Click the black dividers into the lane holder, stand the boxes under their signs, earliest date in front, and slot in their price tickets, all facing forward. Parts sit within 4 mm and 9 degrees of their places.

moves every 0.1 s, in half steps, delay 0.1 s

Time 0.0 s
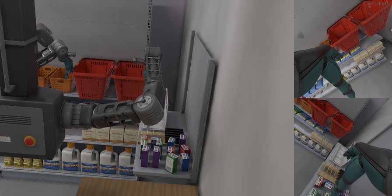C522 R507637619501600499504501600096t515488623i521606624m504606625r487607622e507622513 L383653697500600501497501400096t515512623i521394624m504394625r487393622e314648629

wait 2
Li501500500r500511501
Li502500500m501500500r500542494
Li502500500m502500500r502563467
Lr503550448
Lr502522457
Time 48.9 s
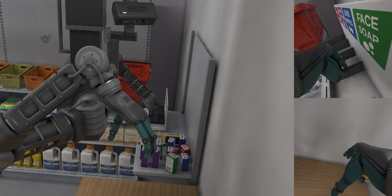C522 R492601412500600500589500455096t515488623i521606624m504606625r487607622e404611409 L529726706521598504500504400003t515463623i523445625m505445624r490457556e452620676

L498496500t504472487
L500498500t504473488
Lt503475489i496514494m500512494
Lt503477490i496512495m500511495
L500496500t502479491i496511495m499509495
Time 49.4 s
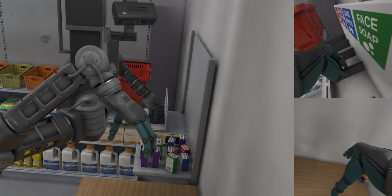C522 R492601412500600500589500455096t515488623i521606624m504606625r487607622e404611408 L529726706521598504500504400003t515463623i524445625m507444624r490457556e451619676

L500486500t502481493i497510496m499509496
L500478502t502482493
L500478502
Lt502485495
L502484504t502487496i499510496m498509495
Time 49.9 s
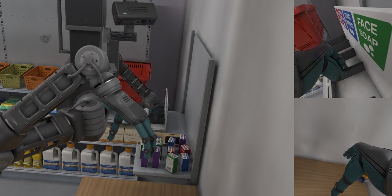C522 R492601412500600500589500455096t515488623i521606624m504606625r487607622e404611408 L528724706520598504500504400004t515462623i523443626m507443626r490457556e451618676

Lt502488496
Lt501491497i499507498m499507496
L502486504498500502500t501491497
L502484504496500502500i498506498m500506497
L502490504t501492497
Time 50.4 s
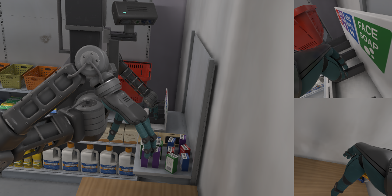C522 R492601412500600500589500455096t515488623i521606624m504606625r487607622e404611408 L528723706519598503500503400005t515464624i524444626m506443625r490457556e450618676

L500502502t502491497
L498514500t500503502i501496501m500497502r500504508
L498514498t500504502m500496503
L498516498m501495503r500502507
Lt500504502m500498501r500499504
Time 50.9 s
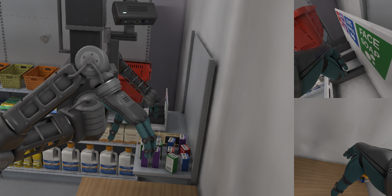C522 R492601412500600500589500455096t515488623i521606624m504606625r487607622e404611409 L529722707520598502500502400001t515460624i524445625m506445625r490461563e450617676

hold
Lm500501500r500499502
L498516494t501504501
L498506494
L498496494
L500494496t500505501
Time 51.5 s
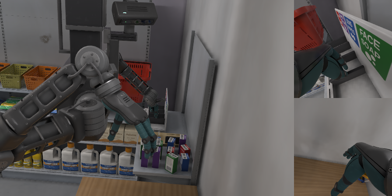C522 R492601412500600500589500455096t515488623i521606624m504606625r487607622e404611409 L529721707520598502500502400002t516461624i524445625m506444626r490460566e450617676

Lt500502500
Lt500499499
Lt500497499
L500498500
L500492502
L500486502
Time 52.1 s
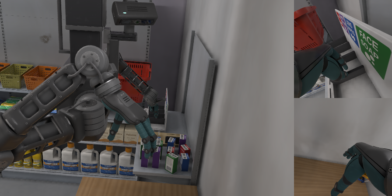C522 R492601412500600500589500455096t515488623i521606624m504606625r487607622e404611408 L529721706519598502500502400003t515463624i524445625m506444626r490460566e450616676

L500494502
L500504500
L500510500
L500508500
hold
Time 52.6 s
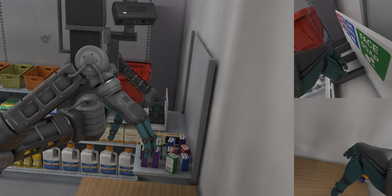C522 R492601412500600500589500455096t515488623i521606624m504606625r487607622e404611409 L529720707519598502500502400003t515462624i524445625m506444626r490460566e450616676

L500502500
hold
hold
L500510498
L500518498
L500522496
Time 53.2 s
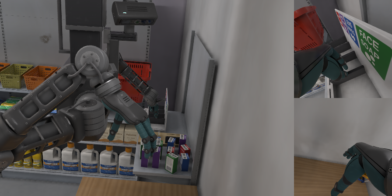C522 R492601412500600500589500455096t515488623i521606624m504606625r487607622e404611409 L529722707519598502500502400002t515462624i524445625m506444626r490460566e450616676

L498520498
L498516498t500501501
L498508498
L498498500
L498490502
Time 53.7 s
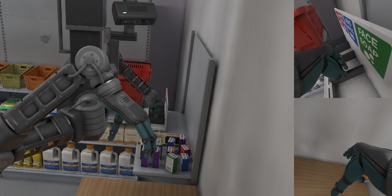C522 R492601412500600500589500455096t515488623i521606624m504606625r487607622e404611409 L529722706520598502500502400002t515461624i524445625m506444626r490460566e450617676

L500488502t500502501
hold
L500498500
Lt500499499
L500498500
L500488500
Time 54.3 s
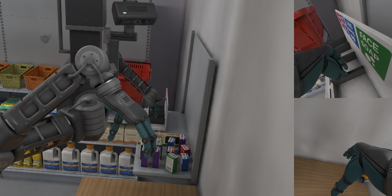C522 R492601412500600500589500455096t515488623i521606624m504606625r487607622e404611408 L529720707519598502500502400003t515462624i524445625m506444626r490460566e450616676

L500480500
L500482502
hold
hold
hold
